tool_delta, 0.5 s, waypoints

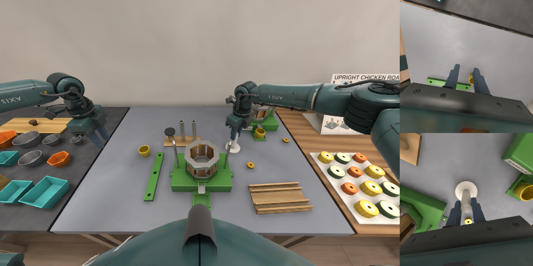R 158 440 456, 0 100 0, 78 0 63, 23. L -355 377 364, 0 100 0, 1 0 100, 31. Base. Head 0 43. Camera 528, 0 68 73, 100 0 0

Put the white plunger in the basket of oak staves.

R500498475500500500477 L500500500 B500500500
